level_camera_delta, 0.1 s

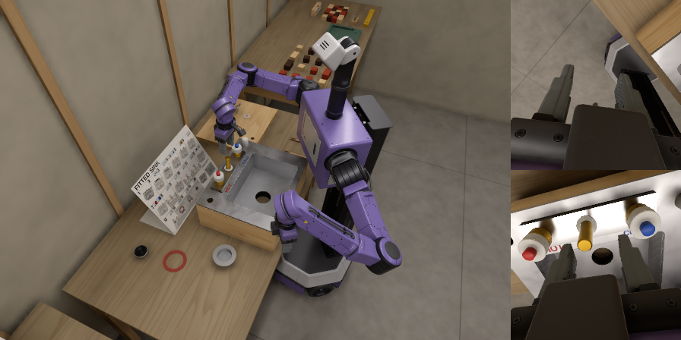R -122 1021 1011, 0 100 0, 44 0 90, 52. L 94 996 546, 0 100 0, -20 0 98, 51. Base. Camera 1323, 0 76 65, 100 0 0

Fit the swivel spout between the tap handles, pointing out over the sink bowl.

R497501550500513500500 L500500501 B500500500
